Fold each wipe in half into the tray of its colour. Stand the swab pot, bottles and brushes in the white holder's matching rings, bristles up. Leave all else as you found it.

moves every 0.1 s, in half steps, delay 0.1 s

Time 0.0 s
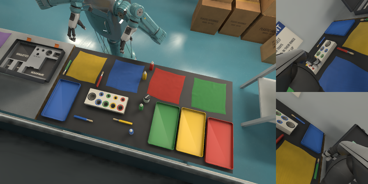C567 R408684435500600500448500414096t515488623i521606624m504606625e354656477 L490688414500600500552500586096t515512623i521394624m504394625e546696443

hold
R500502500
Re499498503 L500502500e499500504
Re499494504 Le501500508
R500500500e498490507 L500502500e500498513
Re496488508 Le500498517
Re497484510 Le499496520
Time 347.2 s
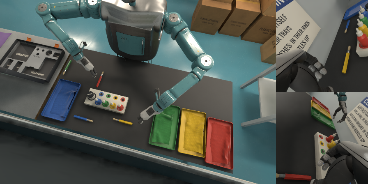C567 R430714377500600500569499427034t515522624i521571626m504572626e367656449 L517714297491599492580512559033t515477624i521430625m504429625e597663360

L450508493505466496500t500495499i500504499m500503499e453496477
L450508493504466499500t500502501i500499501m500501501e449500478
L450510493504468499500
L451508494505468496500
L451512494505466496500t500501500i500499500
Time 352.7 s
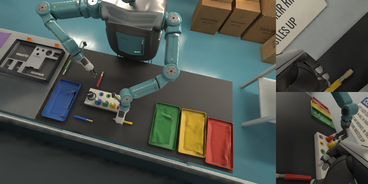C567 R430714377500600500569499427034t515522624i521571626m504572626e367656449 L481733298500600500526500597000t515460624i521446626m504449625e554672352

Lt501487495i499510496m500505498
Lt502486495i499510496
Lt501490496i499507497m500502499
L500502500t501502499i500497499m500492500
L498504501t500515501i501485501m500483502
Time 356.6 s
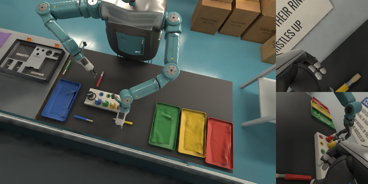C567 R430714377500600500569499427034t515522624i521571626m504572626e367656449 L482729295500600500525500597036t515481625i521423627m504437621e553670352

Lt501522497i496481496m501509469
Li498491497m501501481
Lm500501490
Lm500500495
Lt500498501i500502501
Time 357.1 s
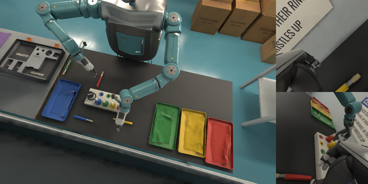C567 R430714377500600500569499427034t515522624i521571626m504572626e367656449 L482729295500600500525500597071t516512623i516395624m506456576e553670352

Lt500492501i500508501
Lt500489501i500511501
Lt500487501i500512501
Li500507498
Li500509490
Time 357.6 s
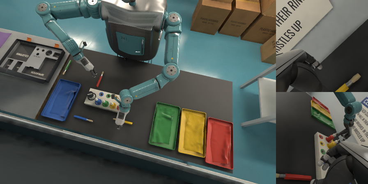C567 R430714377500600500569499427034t515522624i521571626m504572626e367656449 L482729295500600500525500597051t516499626i516409626m506456574e553670352

Lt500499497i500511483
Lt500495493i501510484
Lt500490486i501509491
Lt500489484i501510497
Lt500490488i500505500
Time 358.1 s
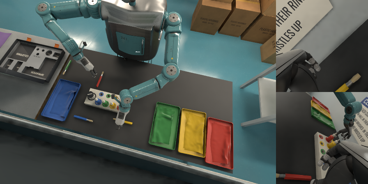C567 R430714377500600500569499427034t515522624i521571626m504572626e367656449 L482729295500600500525500597036t516490619i516423608m506456574e553670352

Lt501490494i501505500
Lt501491498i500503500
Lt500501499
Lt500500499i501506498m500500498
Lt500499500i500501500m500501500
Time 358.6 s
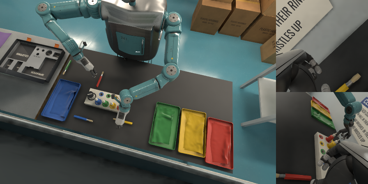C567 R430714377500600500569499427034t515522624i521571626m504572626e367656449 L482729295500600500525500597018t517477607i517432608m506456574e553670352

Lt500498500m500500501
Lt501496500m500500501
Lt500497499i500503499m500500499
L501500502t500498500i500499500m500499500
Lt500499500i500499500m500500501
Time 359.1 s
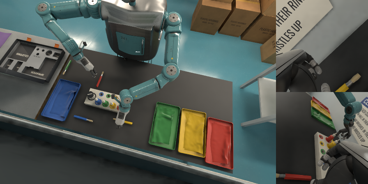C567 R430714377500600500569499427034t515522624i521571626m504572626e367656449 L482729295500600500525500597015t517475606i517433607m506457574e553670352

L501502502m500500501
L499502503
L499502503
L498502505
L498504505
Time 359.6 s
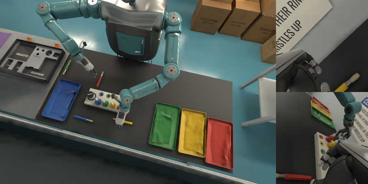C567 R430714377500600500569499427034t515522624i521571626m504572626e367656449 L482730296500600500525500597014t517474606i517432607m506457575e553670352

L499506504
L499506504
L499506503
L499506503
L498508505
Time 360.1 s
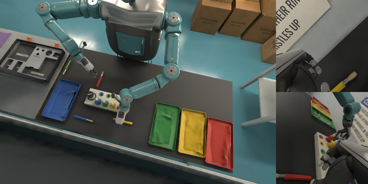C567 R430714377500600500569499427034t515522624i521571626m504572626e367656449 L481731297500600500525500597014t517474606i517432607m506457575e553671352

L498510505
L499510504
L499510503
L499510503
L499512504
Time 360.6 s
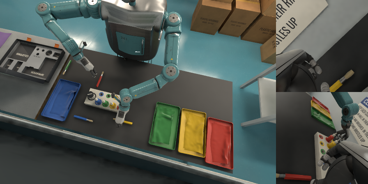C567 R430714377500600500569499427034t515522624i521571626m504572626e367656449 L481733298500600500525500597014t517474606i517432607m506457575e553672353

L499514504
L499514503
L499512503
L499512503
L500512500
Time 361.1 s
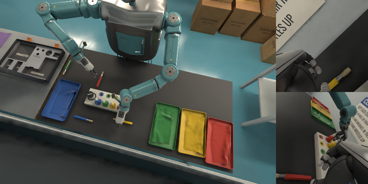C567 R430714377500600500569499427034t515522624i521571626m504572626e367656449 L481737299500600500525500597014t517474606i517432607m506457575e553675353

L500510500
L500508500
L500506500
L500504500
hold
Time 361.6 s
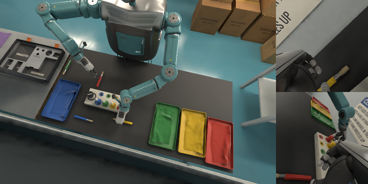C567 R430714377500600500569499427034t515522624i521571626m504572626e367656449 L481739299500600500525500597014t517474606i517432607m506457575e552676354

hold
hold
L502500499
L504502499499502498500
L507502495499504498500
L511504494500506500500
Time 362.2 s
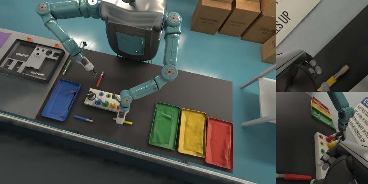C567 R430714377500600500569499427034t515522624i521571626m504572626e367656449 L481739298500600500526500597014t517474606i517432607m506457575e552676354

L512506493501506502500
L513510495500506500500
L509512497500506500500
L506516498
L504520499
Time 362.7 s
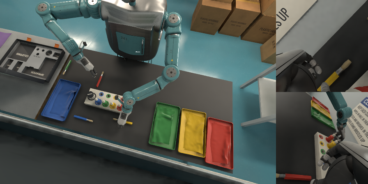C567 R430714377500600500569499427034t515522624i521571626m504572626e367656449 L484742297500600500531500595014t517474606i517432607m506457575e555676354

L500524500
L498522501
L500520500
L500516500
L500512500
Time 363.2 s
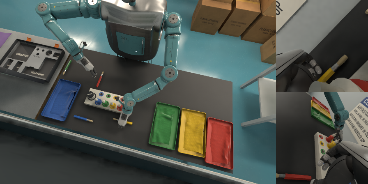C567 R430714377500600500569499427034t515522624i521571626m504572626e367656449 L484747297500600500531500595014t517474606i517432607m506457575e554679355

L500506500
hold
hold
Lt500495500i500504501
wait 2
Li501505500
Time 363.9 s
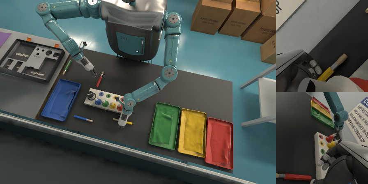C567 R430714377500600500569499427034t515522624i521571626m504572626e367656449 L484748297500600500531500595010t517471606i517434607m506457575e554680355

hold
Lt500498500i500505500
Li500504500
Lt501497500i500500501
Lt501501499i500501499m500500499
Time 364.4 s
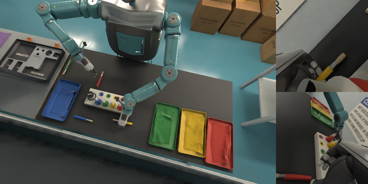C567 R430714377500600500569499427034t515522624i521571626m504572626e367656449 L484748297500600500531500595005t517468606i518439607m506457574e554680355

Lt501499499i501503499m500500497
hold
Lt500498499m500500497
L501504502t500497499i500503499m500500497
Lm500500497
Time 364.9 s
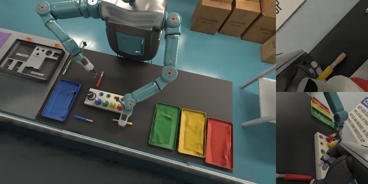C567 R430714377500600500569499427034t515522624i521571626m504572626e367656449 L484748297500600500531500595004t518468606i519440607m506457571e554680355

Lm500500497
Lm500500497
L501496502m500500497
L501488502i501504499e504488494
L500482500m500499498e506484493
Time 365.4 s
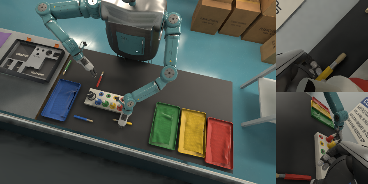C567 R430714377500600500569499427034t515522624i521571626m504572626e367656449 L484748297500600500531500595004t518467606i518440607m506456567e554680355

L502480499
L500480500
L500480500
L500480500
L500480500
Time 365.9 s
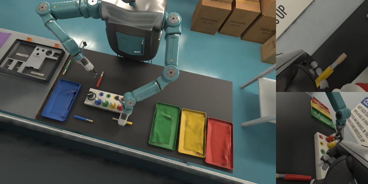C567 R430714377500600500569499427034t515522624i521571626m504572626e367656449 L484742297500600500531500595004t518467606i519441607m506456565e556676353

L500480500
L500482500
L500490500
hold
hold
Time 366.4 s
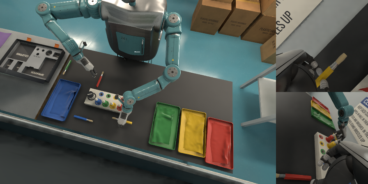C567 R430714377500600500569499427034t515522624i521571626m504572626e367656449 L484738297500600500531500595004t518467606i519441607m506456565e556675353

L500492500
L500484500
L499474498
L500466500
L500456500
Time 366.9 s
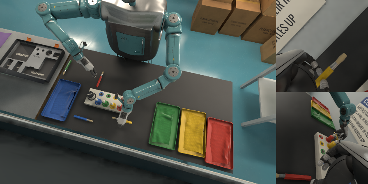C567 R430714377500600500569499427034t515522624i521571626m504572626e367656449 L484733297500600500531500595004t518467606i519441607m506456565e557672352

L500446500500502500500
L499436503498506505500e521466492
L498432507495510510500
L498430511495516515500
L495434515497520520500
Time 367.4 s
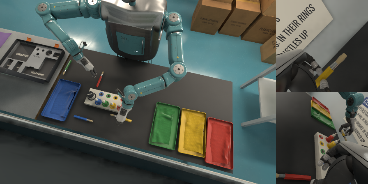C567 R430714377500600500569499427034t515522624i521571626m504572626e367656449 L484717298493600497538505592004t518467606i519441607m506456565e564665351

L494444517498520524500
L492452520500518523500
L493460522503518525500
L491464522503518525500
L491470522501518525500e534500507
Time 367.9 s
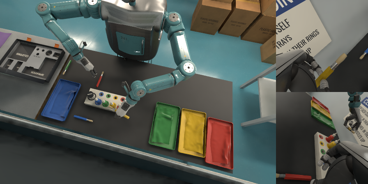C567 R430714377500600500569499427034t515522624i521571626m504572626e367656449 L481704304472596500551515585004t518467606i519441607m506456565e575665352

L490472521501516527500
L491474522503516526500
L489476523503516526500
L492480524504514528500
L490482525502512529500
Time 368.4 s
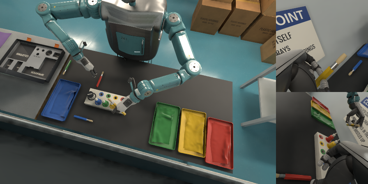C567 R430714377500600500569499427034t515522624i521571626m504572626e367656449 L478698309452588506557526578004t518467606i519441607m506456565e581666354

L490486525502510529500
L490486525502510529500
L490488525505508530500
L490490525505508530500
L490492525505506530500
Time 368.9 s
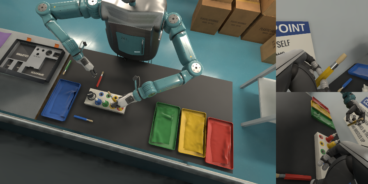C567 R430714377500600500569499427034t515522624i521571626m504572626e367656449 L474693316432572513555539574004t518467606i519441607m506456565e586672357

L490494525505504530500
L488496526507502530500
L488498526507500530500
L488498526507498530500e499544520
L489500528508496529500e497544520
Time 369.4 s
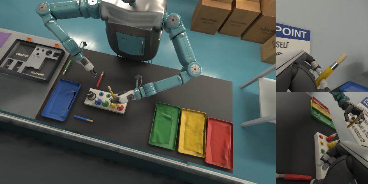C567 R430714377500600500569499427034t515522624i521571626m504572626e367656449 L471691323415550518545549575004t518467606i519441607m506456565e588680361

L489502528511496530500e498528513
L489502528511494530500e494538519
L488506526512490527500e486566537
L490506525513490525500e480576545
L492508524515488522500e484560538
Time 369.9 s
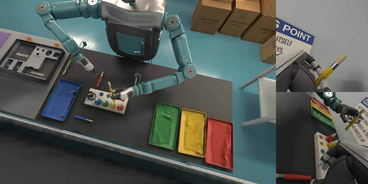C567 R430714377500600500569499427034t515522624i521571626m504572626e367656449 L468691330404525516527551582004t518467606i519441607m506456565e586692367

L491508522515488522500e485542529
L489510523516486522500e484534525
L490510525516486522500e482532526
L490514525520486518500
L491516522521484516500
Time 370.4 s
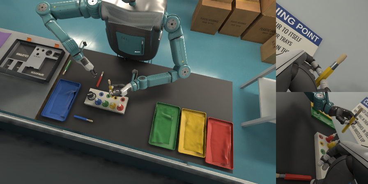C567 R430714377500600500569499427034t515522624i521571626m504572626e367656449 L465693336400502505505540591004t518467606i519441607m506456565e582705377

L493518522523484515500
L494522519522484513500
L494526519522482509500
L495528517523482504500
L500536511524482502500
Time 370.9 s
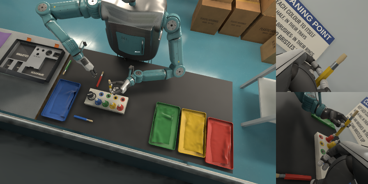C567 R430714377500600500569499427034t515522624i521571626m504572626e367656449 L463698340401493490489522597004t518467606i519441607m506456565e578711383

L504542505523482500500
L510546498519484495500
L512548493514486493500
L513546489510490492500
L511540490508494493500
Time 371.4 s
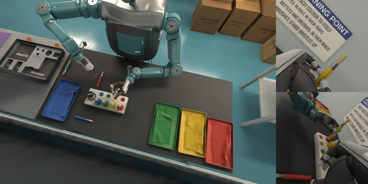C567 R430714377500600500569499427034t515522624i521571626m504572626e367656449 L466711339403500474474506597004t518467606i519441607m506456565e575716390

L508534493504496494500
L503530497
L500524500
L498516501
L500510500
